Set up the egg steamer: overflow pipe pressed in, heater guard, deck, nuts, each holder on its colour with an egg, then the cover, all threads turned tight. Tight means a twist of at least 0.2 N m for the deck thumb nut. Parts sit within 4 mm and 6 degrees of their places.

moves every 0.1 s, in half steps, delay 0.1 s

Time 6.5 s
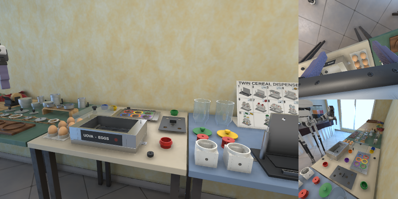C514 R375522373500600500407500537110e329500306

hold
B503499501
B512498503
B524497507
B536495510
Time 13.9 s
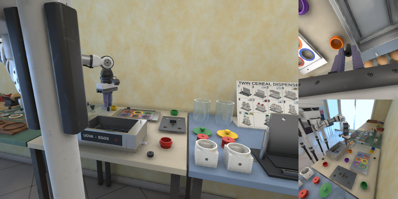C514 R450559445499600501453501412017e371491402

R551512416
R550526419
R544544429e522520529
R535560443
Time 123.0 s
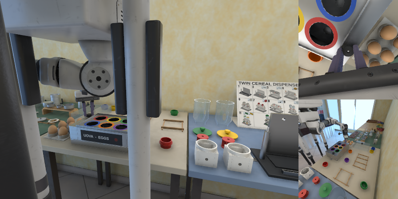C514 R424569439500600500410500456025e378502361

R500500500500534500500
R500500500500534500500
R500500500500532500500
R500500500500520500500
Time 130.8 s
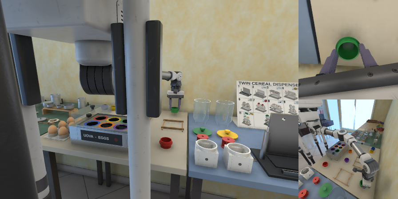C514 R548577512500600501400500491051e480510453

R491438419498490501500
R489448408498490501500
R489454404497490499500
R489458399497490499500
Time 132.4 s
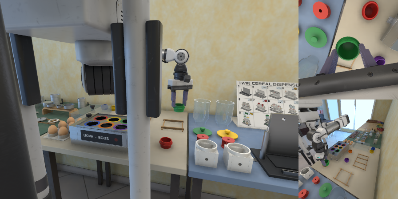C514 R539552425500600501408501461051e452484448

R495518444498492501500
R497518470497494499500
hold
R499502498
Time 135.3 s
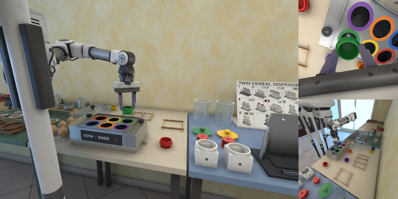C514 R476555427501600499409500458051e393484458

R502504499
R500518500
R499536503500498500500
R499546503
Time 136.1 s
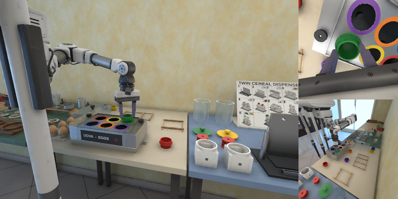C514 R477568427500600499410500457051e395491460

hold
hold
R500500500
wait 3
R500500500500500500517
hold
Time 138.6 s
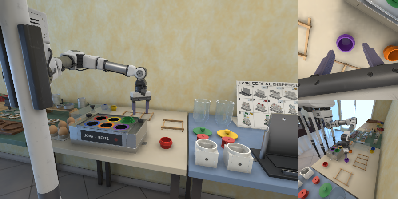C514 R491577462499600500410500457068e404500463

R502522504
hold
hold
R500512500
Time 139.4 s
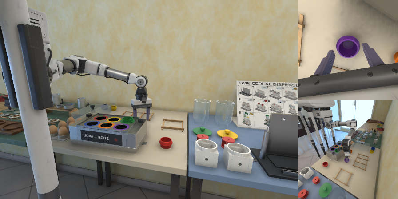C514 R492586463500600500410500457068e405505463

hold
hold
R500500500500500500479
hold
hold
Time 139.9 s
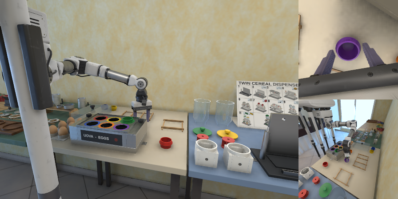C514 R492588463500600500410501457061e405505463

hold
hold
hold
R500496500500500500494
R499478498
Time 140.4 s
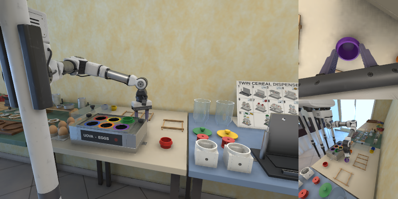C514 R492587463500600500410500457051e405505463

R498454496
R494426485
R489410472
R483408455
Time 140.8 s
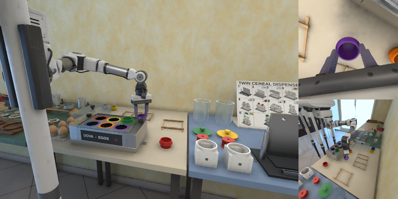C514 R491573460501600501410501457051e402497462

R479416439
R471428425
R467442413
R465458405
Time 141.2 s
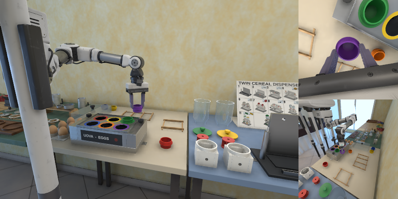C514 R485556444501600501410501457051e397486460

R465470401
R462484400
R461498398
R464518403
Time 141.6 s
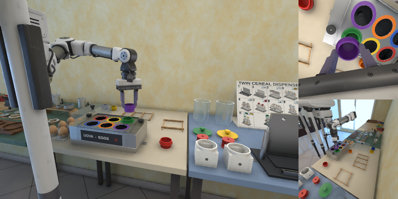C514 R477552422501600501410501457051e395481458

R470534414
R481542442
R489540472
R496524488
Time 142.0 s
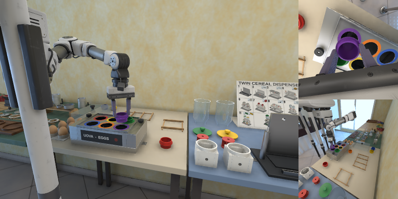C514 R472560409500600500410501457051e399482458

hold
R500500500
hold
R501504502
R501518502
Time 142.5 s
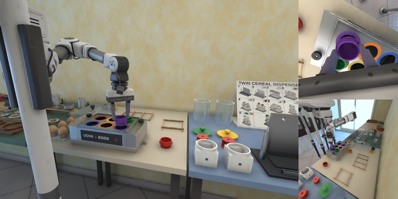C514 R472561409501600500410501457051e400482459

R500532500
R500538500
R500534500
R500518500
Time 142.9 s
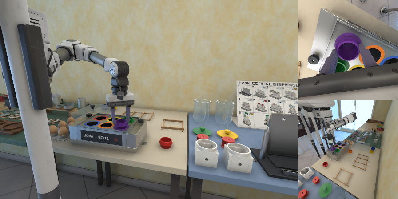C514 R472568409500600500410500457051e402486460

hold
R500500500
hold
R500500500500500500517
hold
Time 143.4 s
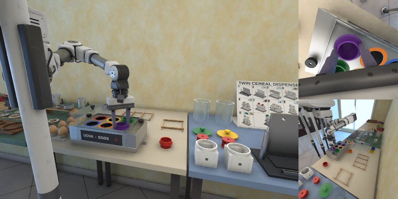C514 R472570409501600500410501457051e402486460

hold
hold
R500498500
R500478500
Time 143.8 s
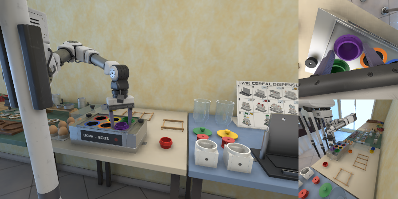C514 R472570409501600500410501457068e402486460

R504460500
R521456500
R542464498
R572484498
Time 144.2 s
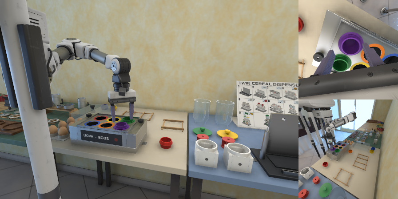C514 R477561409501600500410501457068e404482459

R595504499
R606520498
R606530495
R605538496
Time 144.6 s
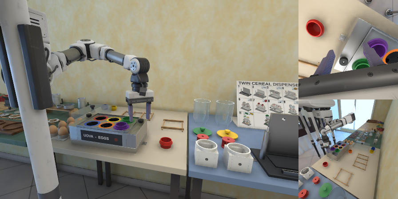C514 R499564408500600500410500457068e426486458

R601544498
R592550498
R580556498
R556552499
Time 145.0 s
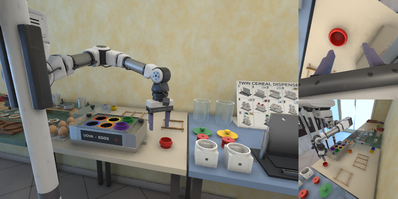C514 R519575408500600500410500457068e444494453

R530544500
R512524501
R503508501500500500500
R500500500
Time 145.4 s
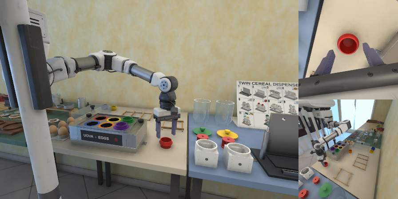C514 R523581408500600500410500457068e448498452

hold
R500502500
R500514500
R500526500
R500530500500502500500
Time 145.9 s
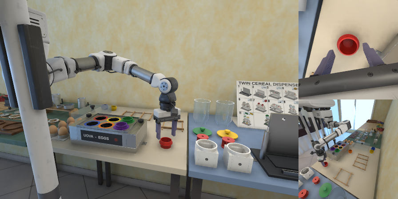C514 R523584408500600500410500457068e449500452

R500528500
R500516500
hold
R500500500
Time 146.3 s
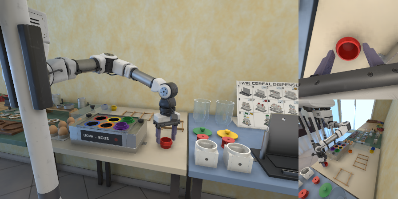C514 R523587408500600500409500458068e449502452

hold
R500500500500500500479
hold
hold
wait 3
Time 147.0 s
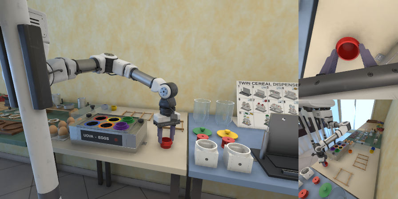C514 R523587408500600500409500458050e449502452

R500496500500500500495
R500478500
R500456500
R495432503
R487414505
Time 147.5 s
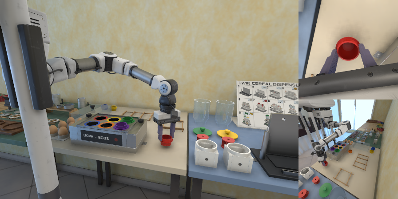C514 R523581408500600500409500458050e447497452

R469410510
R449416516
R433428522
R420442529
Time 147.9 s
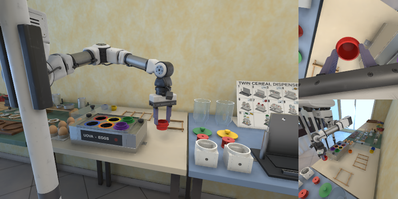C514 R514562411500600500409500458050e435486455

R412458531
R408468531
R403478531
R402486534
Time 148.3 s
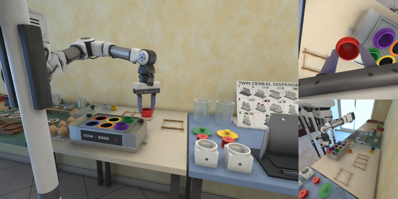C514 R495553417501600500409501458050e412481458

R401494535
R400500533
R402504532
R402508534
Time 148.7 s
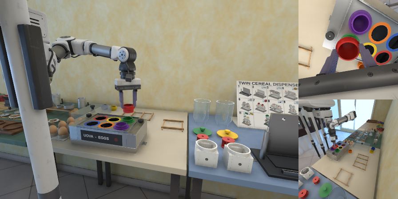C514 R473552424501600500409501458050e386482456

R402514534
R404518533
R410524530
R419530527
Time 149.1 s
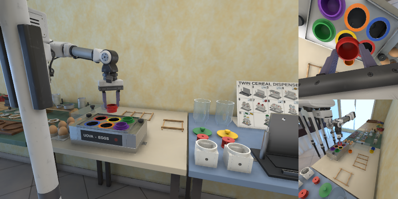C514 R452555432500600500409500458050e361486447

R442532519
R465528512
R485518506
hold
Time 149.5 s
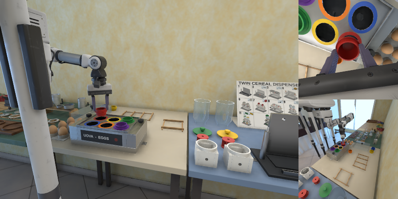C514 R441561435500600500409500458050e351490442

hold
hold
R500516500
R500534500
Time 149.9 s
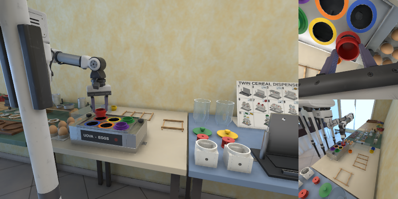C514 R440563435500600500409500458050e352491442

R502538499
R502532499
R500518500
hold
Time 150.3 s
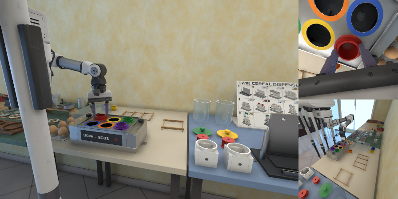C514 R441570435500600500409500458050e353494444

hold
R501500502500498500518
hold
R500500500
hold
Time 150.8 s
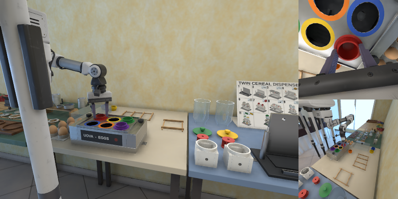C514 R441570436500600500410500457050e353494444

hold
hold
R500490500
R499470503
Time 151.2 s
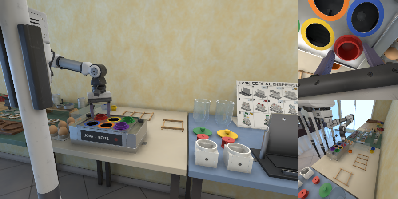C514 R441569435500600500410500457068e352493443

R497456520
R494450548
R494456574
R492470591
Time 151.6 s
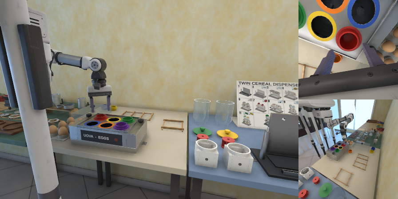C514 R440560443500600500410500457068e350490441

R490484600
R489492603
R489496603
R489500603
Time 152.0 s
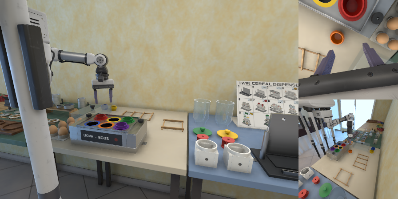C514 R437556465500600500410500457068e351491442

R491504602
R491508602
R489512603
R489514603503500501500
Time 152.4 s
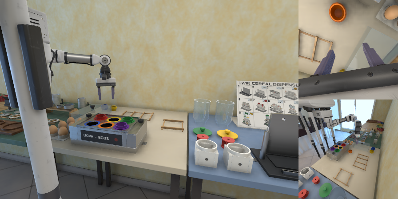C514 R435557487500600499410500457068e356494446

R491516602
R491518602
R490522600
R492526600
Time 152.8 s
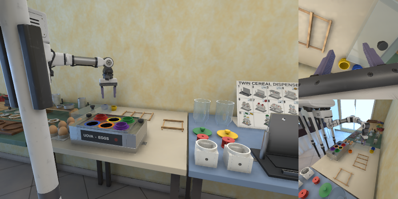C514 R432561509500600500410500457068e365499453

R492532600
R493538597
R493546590
R494556578
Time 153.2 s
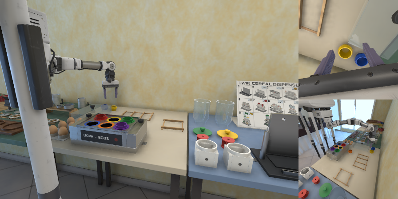C514 R430568531500600499410500457068e379506459

R497558554
R500552525
R502536508
hold
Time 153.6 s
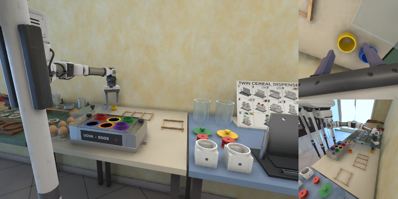C514 R429580540500600500410500457068e387512461

R500504500
hold
R500500500
R502506499
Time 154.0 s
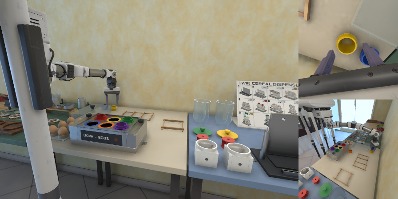C514 R429581540499600500410500457068e386512461

R504520500
R504530500499502498500
R503532501
R501522502
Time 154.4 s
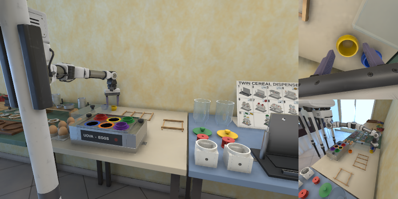C514 R430585540500600500409500458068e387515461

R502510499
hold
hold
hold
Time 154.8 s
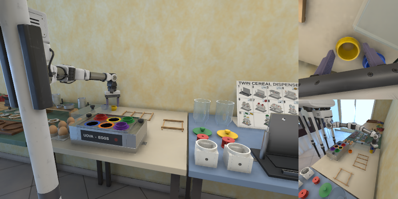C514 R430587540500600500409500458068e388516461

R500500500500500500479
hold
hold
hold
hold
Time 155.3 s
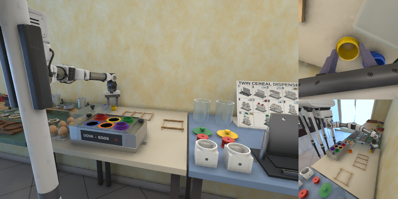C514 R430587540500600500409500458050e388516461

hold
R500488500
R500466500500500500496
R501440493
R505416479500498500500
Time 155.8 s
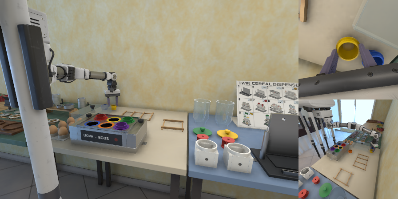C514 R430583540500600500409500458050e386512461

R510412456500496500500
R518424432
R522440414500498500500
R523452404498496501500
